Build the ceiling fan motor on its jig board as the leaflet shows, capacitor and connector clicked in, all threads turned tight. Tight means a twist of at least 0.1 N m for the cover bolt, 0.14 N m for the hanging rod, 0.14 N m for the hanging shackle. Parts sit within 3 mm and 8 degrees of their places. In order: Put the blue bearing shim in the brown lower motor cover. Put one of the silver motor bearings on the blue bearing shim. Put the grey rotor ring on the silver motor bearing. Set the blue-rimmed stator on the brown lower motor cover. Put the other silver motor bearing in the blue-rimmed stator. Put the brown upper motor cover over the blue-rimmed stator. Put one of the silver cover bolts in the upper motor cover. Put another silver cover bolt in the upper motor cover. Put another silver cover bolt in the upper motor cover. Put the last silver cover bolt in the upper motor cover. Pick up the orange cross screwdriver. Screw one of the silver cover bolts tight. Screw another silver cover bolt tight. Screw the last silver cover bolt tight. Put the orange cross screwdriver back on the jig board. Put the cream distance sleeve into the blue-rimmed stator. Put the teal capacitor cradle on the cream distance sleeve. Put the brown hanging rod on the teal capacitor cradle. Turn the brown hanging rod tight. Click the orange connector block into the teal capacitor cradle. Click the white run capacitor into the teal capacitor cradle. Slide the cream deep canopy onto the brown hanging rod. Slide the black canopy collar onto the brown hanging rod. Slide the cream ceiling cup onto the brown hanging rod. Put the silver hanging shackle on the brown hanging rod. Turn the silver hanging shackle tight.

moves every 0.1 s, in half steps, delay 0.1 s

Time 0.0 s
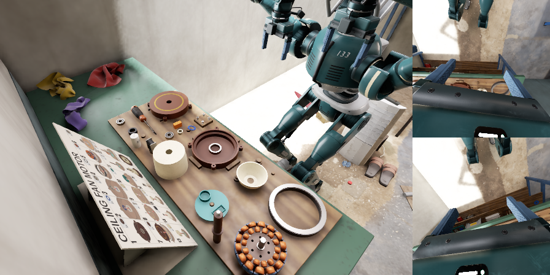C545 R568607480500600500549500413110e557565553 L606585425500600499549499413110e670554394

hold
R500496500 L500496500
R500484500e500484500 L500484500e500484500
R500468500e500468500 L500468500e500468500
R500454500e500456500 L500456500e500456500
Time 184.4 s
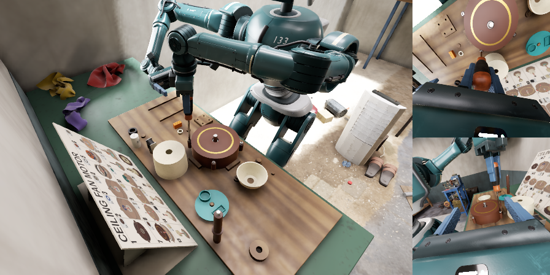C545 R474618433564500423423500436100e457579537 L485611396499600500504501400029e552559360

L500498500500396500500
L498498500502392500500e504476510
L500500502502390500500
L500498500502390500500
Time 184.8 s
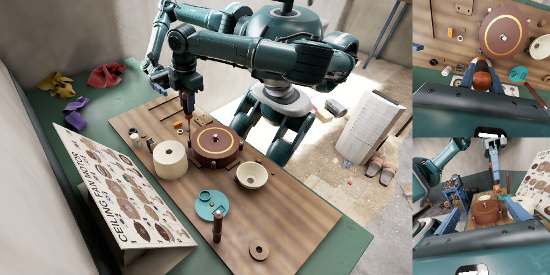C545 R474617433564500423423500436100e457579537 L485611396500600500571500429029e552555361

L500500500500392500500
L500500500502392500500e502476512
L500500502502392500500
L500498500502392500500
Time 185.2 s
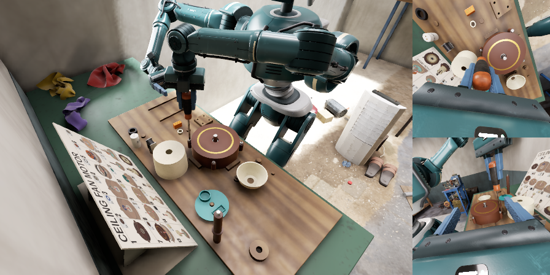C545 R474617433564500423423500436100e457580537 L485611396500600500600500500029e553551363

L500500500500390500500
L500500500500390500500e502472518
L500500502502390500500
L500498500502390500500
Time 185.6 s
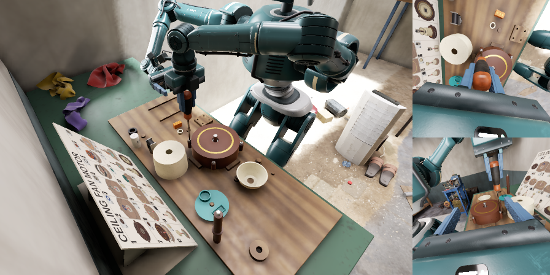C545 R474617433564500423423500436100e457579537 L485611396500600499570500571029e554546366

L500500500502390500500e502474522
L498498500502390500500
L500498502502392500500
L500500500502390500500
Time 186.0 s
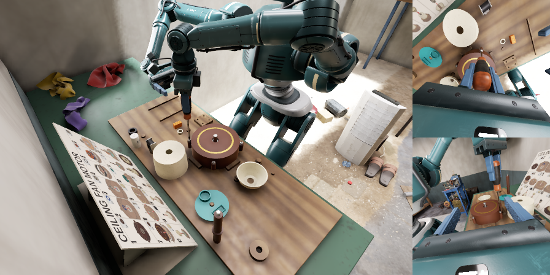C545 R474617433564500423423500436100e457579537 L485611396500600500499500600029e554541370

L500500500500390500500e500472532
L500500500502392498500
L500498502502392498500
L500500500502390500500
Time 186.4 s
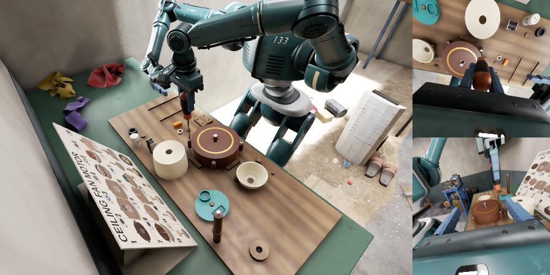C545 R474617433564500423423500436100e457579537 L485611396500600500428500569029e555535376

L500500500500392500500e500484522
L500500500500398500500e500498504
L500506500502438500500
L500512500502486500500
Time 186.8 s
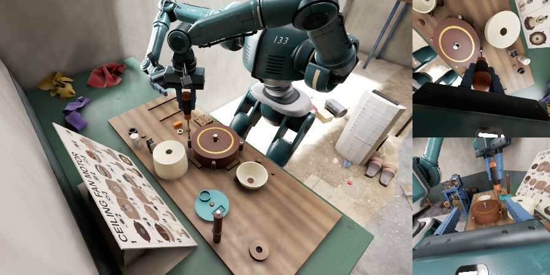C545 R474617433564500423423500436100e457579537 L485612396500600500400500502029e555533380

L500510500500544500500
L500508500498586500500
L500508500498606500500
L500508498500610500500
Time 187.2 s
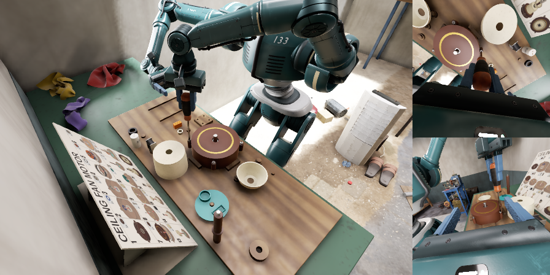C545 R474617433564500423423500436100e457579537 L485612396500600500408500538029e554535377

L502508498500612500500
L502508498498612500500
L502508500498610500500
L500508498498610498500e494526480
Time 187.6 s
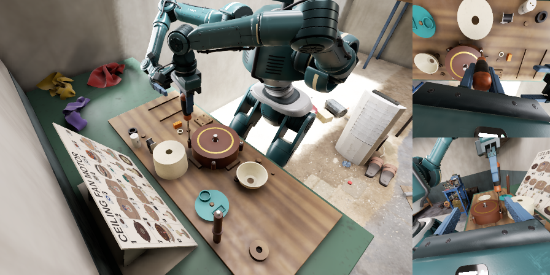C545 R474617433564500423423500436100e457579537 L485612397500600500462500592029e554541370

L500510498498610498500e494526482
L502510498498612498500e496528482
L502510498498612500500e498528482
L502510498498610498500e496528482
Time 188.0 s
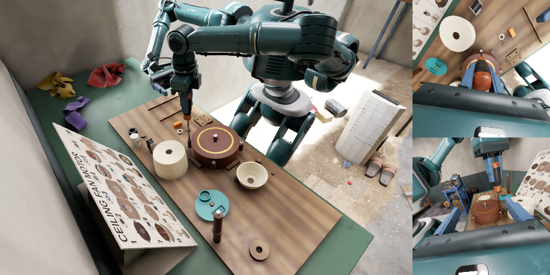C545 R474617433564500423423500436100e457579537 L485612397500600499538501592029e553546366

L500510498498610498500e494528484
L500510498498610498500e496526486
L502510496498612498500e496526488
L502510496498612500500e498526486
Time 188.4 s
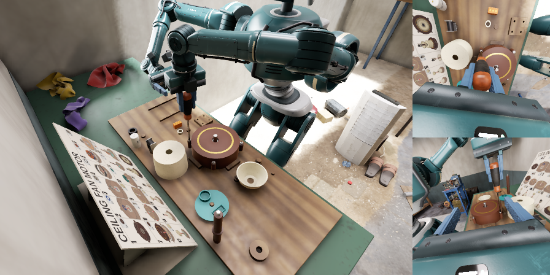C545 R474617433564500423423500436100e457579537 L485612397499600499592501539029e553551363

L502510498498612498500e496526488
L500510498498612498500e494524492
L500512498498612498500
L502512498498612498500
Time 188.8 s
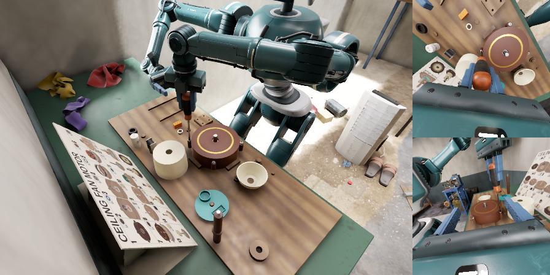C545 R474617433564500423423500436100e457579537 L485612397499600500593501462029e552555361

L502512498498610500500
L502512498498612498500
L500512498498610498500e494520496
L500512498498604498500e496516496
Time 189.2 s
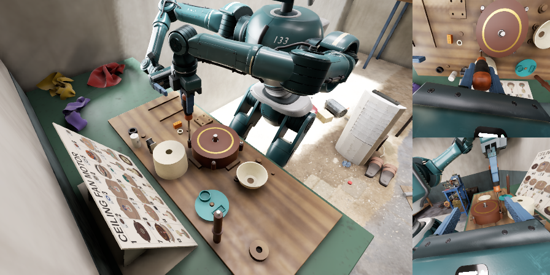C545 R474617433564500423423500436100e457579537 L485612397499600500538501408029e552560359

L502512498498566498500
L502512498500528498500
hold
hold
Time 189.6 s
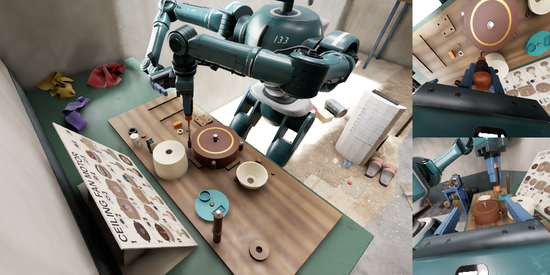C545 R474617433564500423423500436100e457579537 L485612396499600501500501400029e551561359

L502502498500502498500
L502492500500496498500
L502490500500460498500
L502492500500418498500
L500498500500396498500
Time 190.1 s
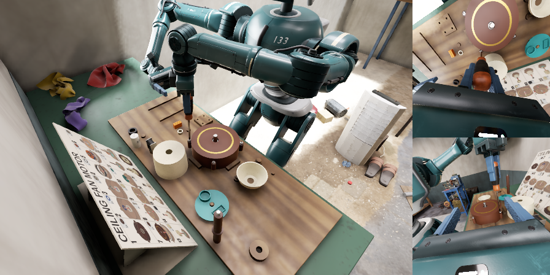C545 R474617433564500423423500436100e457579537 L485611396499600500511501401029e551561359

L498500500502390500500e504478508
L498500500502390500500
L500500500502390500500
L500500500500390500500
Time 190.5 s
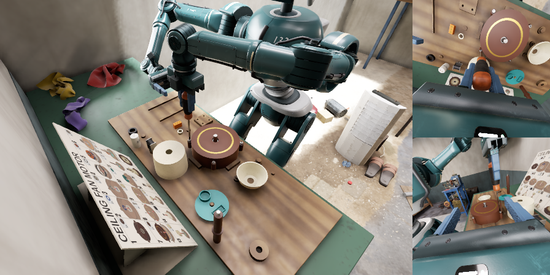C545 R474617433564500423423500436100e457580537 L485611396500600500577500437029e552557361

L500500500500390500500e504476510
L500498500502392500500
L500498500502390500500
L500500500502392500500
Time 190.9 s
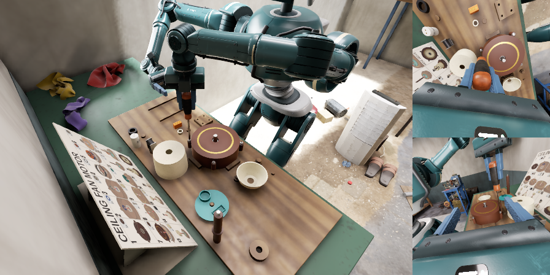C545 R474617433564500423423500436100e457579537 L485611396500600500599500510029e553553362

L500500500500390500500e502474516
L500500502500390500500
L500498502502390500500
L500500500502390500500e504474516
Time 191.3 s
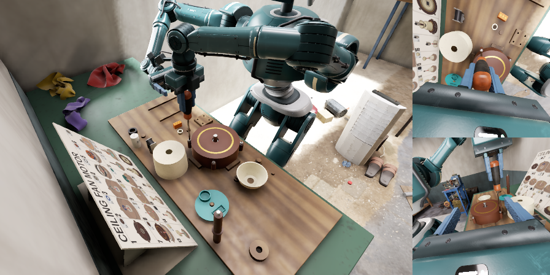C545 R474617433564500423423500436100e457580537 L485611396500600499563501578029e553548365

L500500498502390500500
L500500500502392500500
L500500500502390500500
L500498500500390498500e502472528
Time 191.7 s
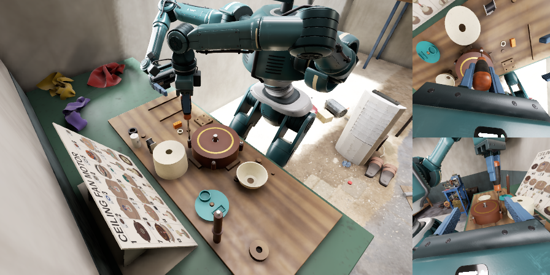C545 R474617433564500423423500436100e457579537 L485611396500600500489500599029e554543368

L500498502500390498500
L500498502502390500500
L500500500502392500500
L500500500502392500500
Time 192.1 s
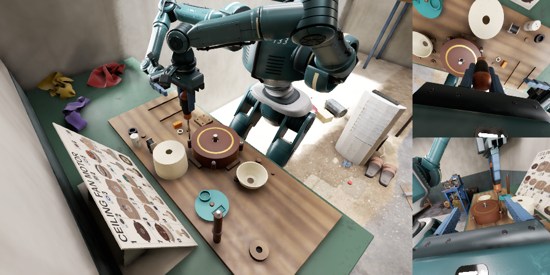C545 R474617433564500423423500436100e457580537 L485611397500600500421500561029e554538374

L500500500500398500500e500474534
L500506500500436500500
L500512500500488500500
L500512500500544500500
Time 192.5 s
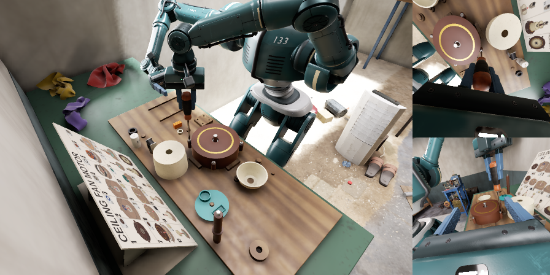C545 R474617433564500423423500436100e457580537 L485612396500600500400500500029e555533379

L500506500500586500500
L500506498498606500500
L500506498500610500500
L500506498500612500500e498526474
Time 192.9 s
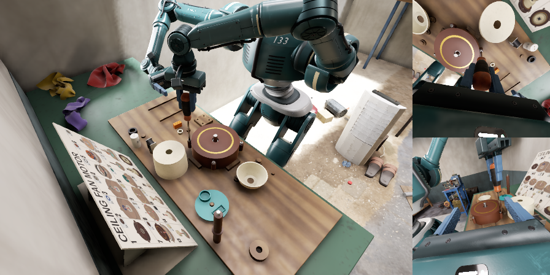C545 R474617433564500423423500436100e457580537 L485613396500600500412500547029e554537375

L502508498498610500500
L502508500498610500500
L502508498498610500500
L500508498498610498500
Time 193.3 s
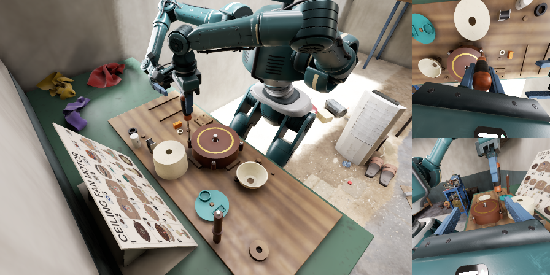C545 R474617433564500423423500436100e457580537 L485613397500600500471500596029e554542370

L500508498498610498500
L502508498498610498500e496526482
L502508496500612500500e498524482
L502508498498612500500e496524484
